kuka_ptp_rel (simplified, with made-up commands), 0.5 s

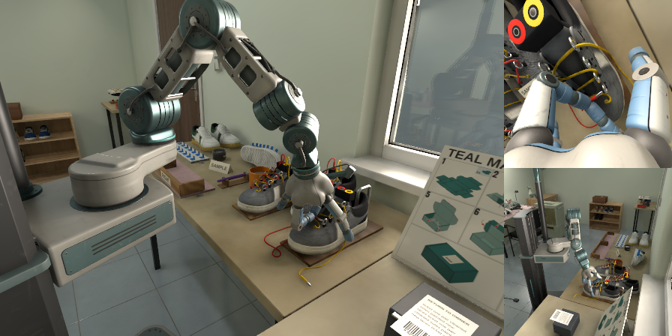R joints -16 98 39 105 -22 29 118, 388 -342 70, 33 -3 -94, -93 14 -34, 0, tips 0 -7 127, 97 0 156, 0 9 127, -106 0 152. Torso joints 591. Base. Camera -229 -583 456, 77 54 -35, 58 -82 0

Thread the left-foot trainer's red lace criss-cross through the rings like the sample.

PTP_REL {A1 3.48, A2 -2.36, A3 1.24, A4 -2.03, A5 -1.08, A6 0.41, A7 10.11}
